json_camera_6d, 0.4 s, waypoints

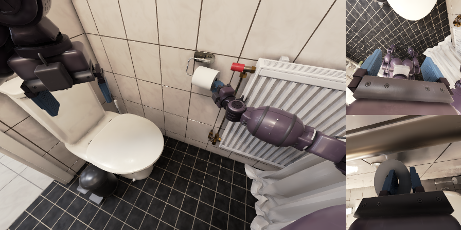R 212 -139 653, -22 -71 67, 0 68 73, 31. L -195 -33 284, 0 68 74, 92 -28 26, 94. Camera 691, 0 -68 -73
{"right": {"position": [0.212, -0.139, 0.653], "rotation": [0.975, -0.165, 0.147, 0.005, 0.681, 0.732], "gripper": 0.031}, "left": {"position": [-0.195, -0.033, 0.284], "rotation": [-0.385, -0.680, 0.625, 0.923, -0.281, 0.262], "gripper": 0.094}}

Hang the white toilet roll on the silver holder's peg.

{"right": {"position": [0.189, -0.155, 0.673], "rotation": [0.923, -0.287, 0.257, 0.008, 0.681, 0.732], "gripper": 0.000}, "left": {"position": [-0.195, -0.033, 0.284], "rotation": [-0.384, -0.679, 0.625, 0.923, -0.281, 0.262], "gripper": 0.094}}
